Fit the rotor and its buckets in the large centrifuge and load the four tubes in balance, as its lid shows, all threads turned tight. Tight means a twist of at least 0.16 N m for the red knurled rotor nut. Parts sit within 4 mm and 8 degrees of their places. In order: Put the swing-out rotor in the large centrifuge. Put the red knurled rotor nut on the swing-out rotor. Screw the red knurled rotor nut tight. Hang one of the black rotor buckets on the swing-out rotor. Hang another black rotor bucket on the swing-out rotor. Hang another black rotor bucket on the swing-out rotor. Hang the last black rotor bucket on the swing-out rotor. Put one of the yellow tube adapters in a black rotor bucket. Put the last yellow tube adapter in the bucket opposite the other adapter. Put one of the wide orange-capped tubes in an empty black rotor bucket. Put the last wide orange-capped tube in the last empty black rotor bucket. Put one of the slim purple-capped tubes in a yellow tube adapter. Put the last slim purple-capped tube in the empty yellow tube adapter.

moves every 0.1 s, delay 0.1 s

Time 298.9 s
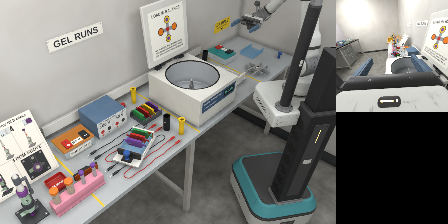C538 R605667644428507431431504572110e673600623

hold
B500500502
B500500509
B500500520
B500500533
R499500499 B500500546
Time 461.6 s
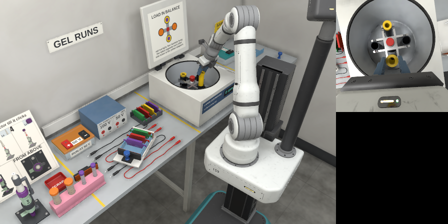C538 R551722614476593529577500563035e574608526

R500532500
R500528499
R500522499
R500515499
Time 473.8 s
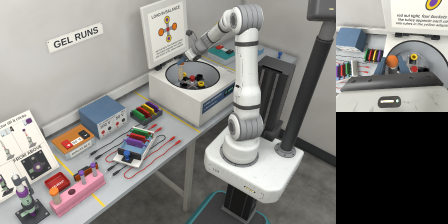C538 R522698608444573538557501582033e572601510

R511524515501501500500
R505518507
R502509501
hold
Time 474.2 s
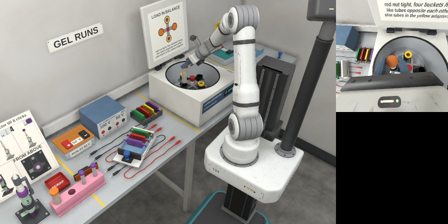C538 R527707614444573539558500582033e572605521

hold
R500500500
hold
R499502500500501499500
R498504499
R498507499
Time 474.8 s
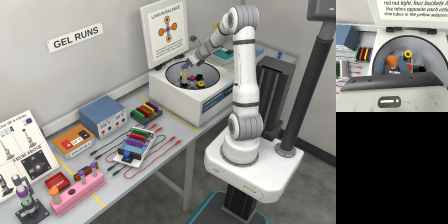C538 R527708614445573540558500581033e572605521

R499510500
R500514500
R500517500
R500522499
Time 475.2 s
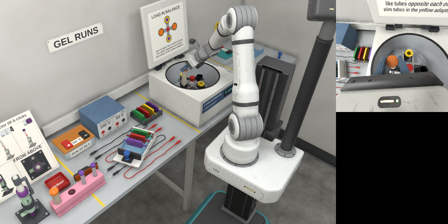C538 R526714614445573540558500581033e571607525

R500527499
R500530499
R500529499499500500500
R500523499
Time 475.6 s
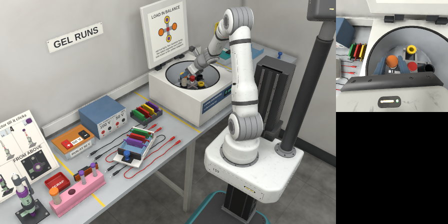C538 R526725614445573540559500581033e570612532

R500517499
R500511499
R500508500
R499504500
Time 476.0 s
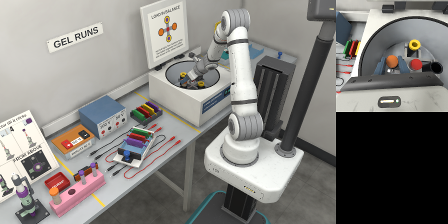C538 R526732614445574540559500581033e569614536

hold
hold
hold
R500502499500500500513
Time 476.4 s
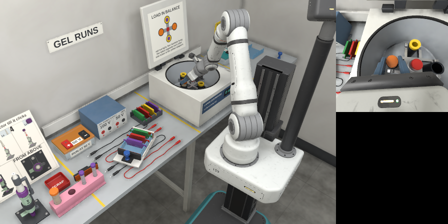C538 R526732614445573540559500581033e569615536

hold
R500500500
hold
R500498500
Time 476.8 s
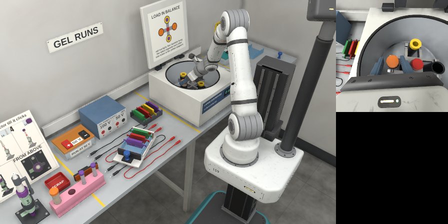C538 R526733614445573540559500581046e569615536

R500497500
R500492500
R498485498500500500506
R491478489
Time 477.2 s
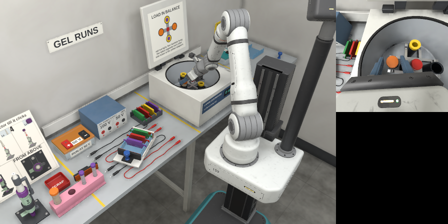C538 R526731614445573540559500581046e569614535

R483474478500499500500
R475477466500498500500
R470483459499497499500
R467489456499495499500
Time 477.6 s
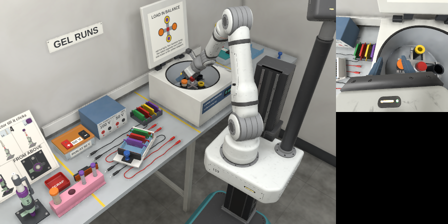C538 R520721605444573539557500582052e568607524

R466492455499493499500
R466495455499492499500
R466496455499492500500
R466497455499492500500
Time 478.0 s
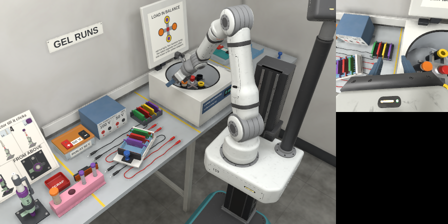C538 R505717586443575533550500587052e564602512

R466498454499491499500
R466499454499491499500
R466500455499491499500
R466501455499491499500
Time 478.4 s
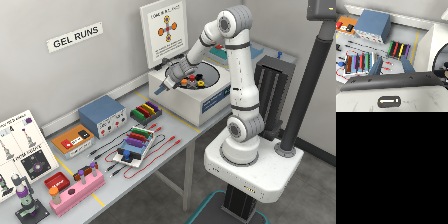C538 R490716566440576525539500592052e561600504

R467502455499491499500
R467502454499491499500
R466502455499492499500
R466502455500492499500
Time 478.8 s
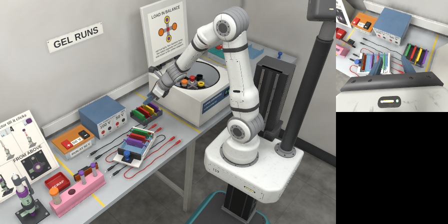C538 R476717547439577517527501596052e556600498

R466503455500491499500
R467503455499491499500
R467503455499492499500
R466503455500492499500
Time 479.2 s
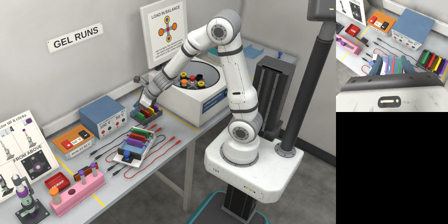C538 R461718527439579509515500599052e549601494

R466503455500491499500
R466503455499491499500
R467504456499491499500
R467504456500492499500
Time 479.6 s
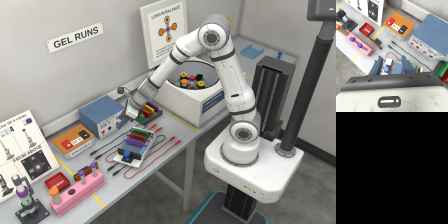C538 R446720507440580501502501600052e541604489

R466503455500492500500
R466503455500491500500
R466504455500491499500
R466504455500492499500
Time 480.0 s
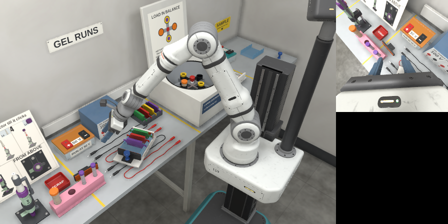C538 R432722488441581494490500599052e531608484

R466504455500492499500
R466504455500492499500
R466505456500492499500
R466506455500492499500
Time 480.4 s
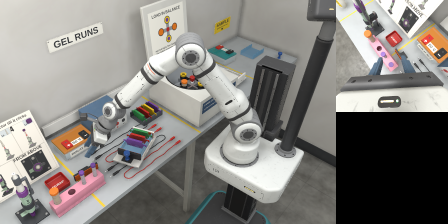C538 R415725466445582486476500597052e517617475

R466507456500492499500
R466510457500493500500
R467512458500495500500
R470515463500497500500
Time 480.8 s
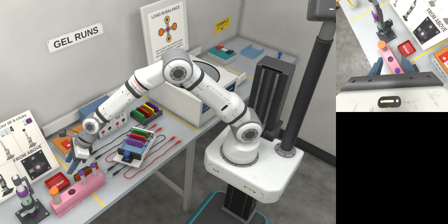C538 R402728450447583482467500594052e509625469

R475517470
R483516482499499501500
R490512491
R496506497
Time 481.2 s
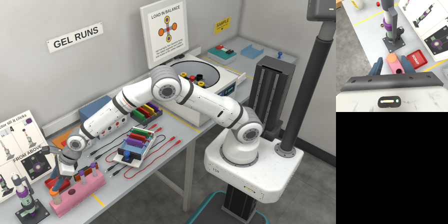C538 R392735437448583480464500593052e500637463

R499502499500500500500
hold
hold
hold
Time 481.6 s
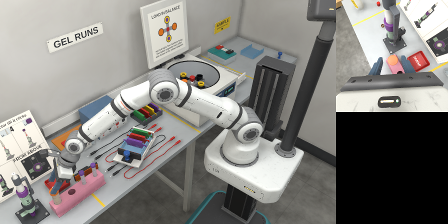C538 R391737436448583480464500593052e498639462

hold
R501504501
R501508501
R499513500
R496515499
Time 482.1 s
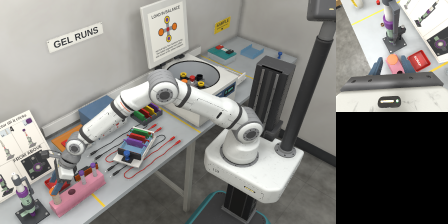C538 R391740436448583480464500593052e498640462

R496514499
R498510499500500500479
R499505500
R499503500
